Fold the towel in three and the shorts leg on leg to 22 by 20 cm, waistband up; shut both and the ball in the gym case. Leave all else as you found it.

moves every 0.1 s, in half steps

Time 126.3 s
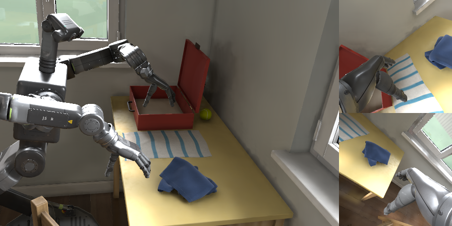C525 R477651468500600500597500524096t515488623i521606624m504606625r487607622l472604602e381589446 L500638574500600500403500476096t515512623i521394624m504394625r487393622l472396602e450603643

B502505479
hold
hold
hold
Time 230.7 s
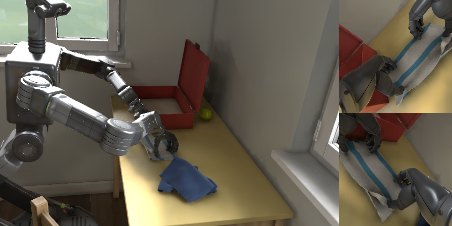C525 R508696575500600501571499570060t515507624i521581625m504584625r487581622l472584609e469629483 L490696613501600501401501490062t516491624i521414625m505414625r487419622l472416609e423638678

R494502492t500491500i500505500m500508500r500505500l500504500 L492502499t499513500i499494500m500492500l501498500
R494502492t500492500i500504500m500508500r500504500l500504500 L492502499t499510499i499494499m500493500r500499500l501500500
R494500492t499492499i500505500m499508500r500505500 L491502501t499501500i501500500m499500501r500496500l500499500
Rt499493499i500504500m499507500r500504500l500503499 L491500501t500493501i500503501r500500499
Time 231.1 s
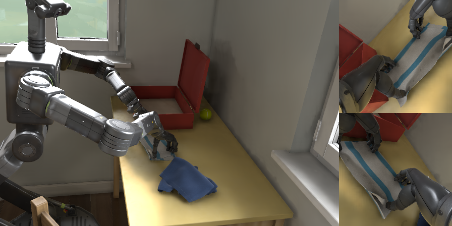C525 R507696574500600501571499570072t515501624i521586625m504591624r487587622l472589609e468629482 L488696613501600501401501490078t515501624i521407625m505409625r487414622l473413609e423639678

R496502494t500493499i500504500m499508500r500504500l500504499 L494502500t500484501i500509501m499505500r500501500
R496502494t500495500i500504500m500507501r500504500l500504498 Lt501478499i500511500m500507499l500501500
R494500494t500495500i500504500m500507501r500504500l500504498 L497502501t501479499i500511500m500507500
R496500494t500500501i500504500m500505500r500504500l500504499 Lt501483498i500509499m500508500r500505500l500505500
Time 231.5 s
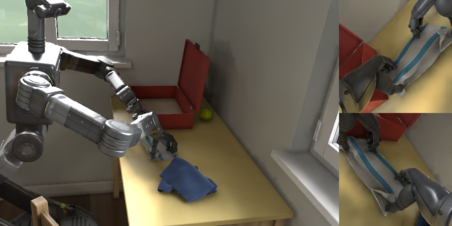C525 R506696573501600501571499570086t515494624i521592625m504598625r487592622l472593607e468629481 L488696613501600501401501490049t516481624i521418626m504415625r487415622l472413609e422639679

R496500494i500504500m499505500r500504500l500504499 Lt500492499i500508499m500509500r500510500l500510500
R496500494t500500501i500504500m499505500r500505500l500504499 L497500501t500498499i500507499m500509499r500512500l500511500
R494500494t500498500i500504500r500504500 Lt500502500i500504500m500507500r500509500l500509500
R494502494t500497499i500504500m499504500r500504500l500503499 Lt499503500r500506500l500506500
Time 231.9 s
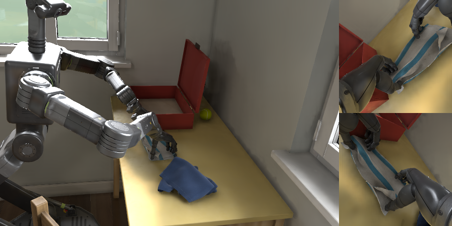C525 R506696572501600501571499570089t515496625i521597625m504602625r487597622l472598606e467629480 L488696613501600501401501490034t516474623i521426625m504424624r487426622l472424609e422639679

R494502494t500495499i500503500m500504500r500504500l500503499 L498502499t499503501
R494500494t501494499i500503500l500502499 Lm500502500r500502500l500502500
R494500494t501493498i500503500m500504500r500504500l500503498 Lt500502500r500502500
R496500494m499502500l500502499 Lt500502500m500502500r500502500l500502500
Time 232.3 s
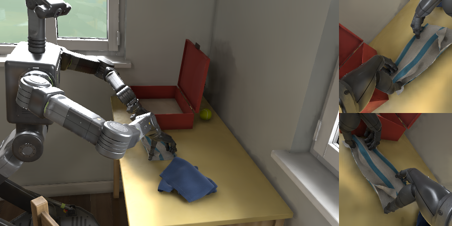C525 R505696571501600501571499570096t515489624i521602625m504608625r487602622l472601604e467629479 L488696613501600501401501490035t515477624i521426625m504426625r487431622l472429609e422639679

R497502497t500499500m499500500
Rt499502501m499498500
Rm499496500
Rt500502501
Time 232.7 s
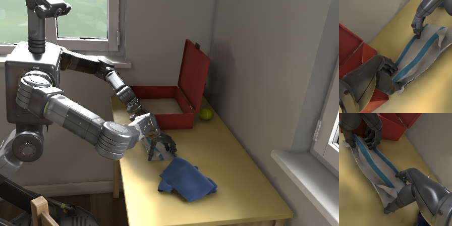C525 R504696571501600501571498570096t515489623i521603625m504608625r487604622l472602604e466629479 L488696613501600501401501490036t515478624i521427625m504426625r487432622l472430609e422639679

Rt500504501i500498500m500497501r500497500l500498501
Rt500512503i499493502m500495501r500494500l500496502
Rt500519504i499490502m500492501r500494500l500496502
Rt500511503i500494502m500494501
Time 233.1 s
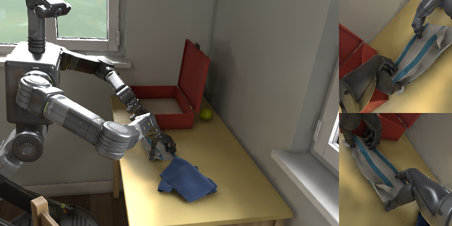C525 R505696571501600501571499570088t514498626i521598627m504603625r488599622l472599605e466629479 L488696613501600501401501490036t515478624i521427625m504427625r487432622l472430609e422639679

Rt501503501i500498500r500498500
Rt501497499i500501499l500499501
Ri500502499r500499500
Rt501496499m500501500
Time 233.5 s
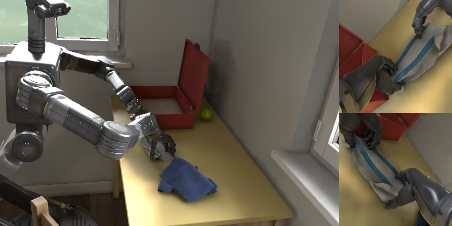C525 R505696571500600501571499570084t514499626i521597626m504601626r488597622l472596606e467629479 L488696613501600501401501490036t515478624i521427625m504427625r487432622l472430609e422639679

Rm500499500r500498500
Rl500501500
Rt500498500
Lt500502500
R496498499t500498500m499500500 L496498499r500499500l500499500
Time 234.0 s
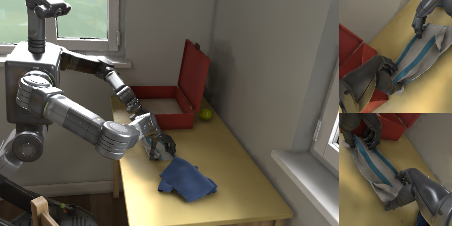C525 R505696571501600501571499570088t515496625i521597626m504601625r488595622l472596607e466629479 L488696613501600501401501490036t515478624i521427625m504427625r487432622l472430609e422639679

R496494499 L496494499t500502501m500500501r500496500l500496500
R498488499i500502500r500501500 L498488499498500499500t500502501i500499500m500499500r500494500l500493500
R500482500t500498500i500503500m500501500r500504500l500503499 L499482502m500499500r500495500
R500478500t500497499i500503499r500507500l500505498 L499476502r500497500
